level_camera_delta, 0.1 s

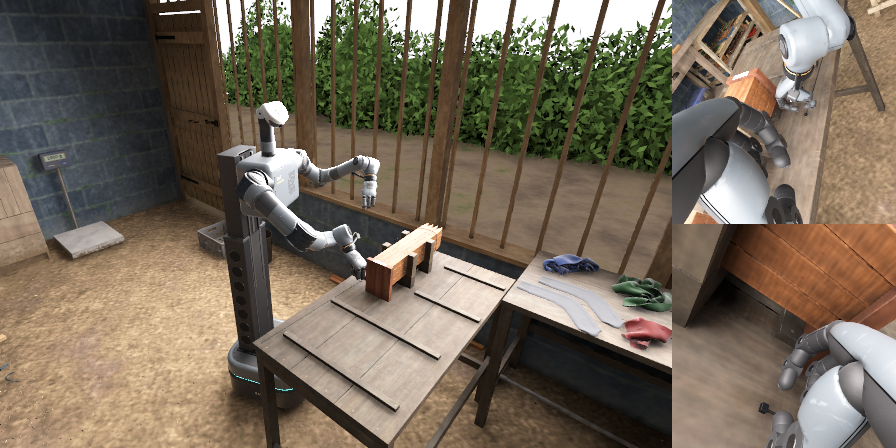R 112 994 1463, 0 100 0, 63 0 -78, 9, tips 17 29 108, 26 64 109, 6 44 75, -13 41 67. L 152 776 1757, -1 100 0, 5 0 100, 6, tips 17 -30 107, 25 -62 109, 6 -44 75, -13 -41 66. Base. Camera 1815, 0 44 90, 100 0 0

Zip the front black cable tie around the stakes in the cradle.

R502505500500500500501t500500500i501500500m500499499r500500500 L500500500500500500501t499500500i500499500m500500500r500500500 B500500500
